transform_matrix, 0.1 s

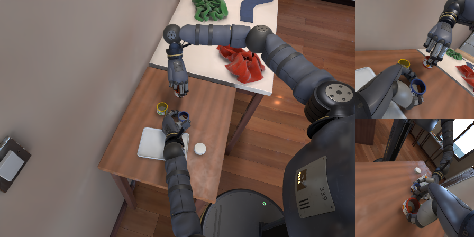R 502 -406 884, 1 0 -100, -44 90 -1, 39, tips 15 19 124, 24 72 125, 6 73 125, -10 42 56, -22 42 51. L 470 -302 829, -43 -74 -51, -87 50 1, 39, tips 15 -17 125, 23 -71 126, 6 -71 125, -10 -43 55, -22 -42 51. Base. Camera 431 221 1628, 6 -54 -84, -98 -20 6
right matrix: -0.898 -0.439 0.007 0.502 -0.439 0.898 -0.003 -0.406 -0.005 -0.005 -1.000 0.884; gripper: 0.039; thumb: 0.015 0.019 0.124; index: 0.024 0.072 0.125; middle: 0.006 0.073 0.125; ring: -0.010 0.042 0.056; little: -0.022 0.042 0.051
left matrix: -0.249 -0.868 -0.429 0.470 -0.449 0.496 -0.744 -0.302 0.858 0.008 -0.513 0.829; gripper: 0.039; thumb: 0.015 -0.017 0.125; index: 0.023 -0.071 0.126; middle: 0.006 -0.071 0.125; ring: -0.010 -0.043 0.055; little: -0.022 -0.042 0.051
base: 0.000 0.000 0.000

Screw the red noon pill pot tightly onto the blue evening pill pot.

right matrix: -0.760 -0.650 -0.001 0.481 -0.650 0.760 0.003 -0.351 -0.001 0.003 -1.000 0.894; gripper: 0.024; thumb: 0.019 0.055 0.112; index: 0.022 0.053 0.120; middle: 0.006 0.055 0.119; little: -0.021 0.041 0.052
left matrix: -0.256 -0.866 -0.429 0.469 -0.448 0.500 -0.742 -0.301 0.857 0.003 -0.515 0.825; gripper: 0.025; thumb: 0.019 -0.054 0.112; index: 0.022 -0.051 0.120; middle: 0.005 -0.052 0.118; ring: -0.010 -0.044 0.055
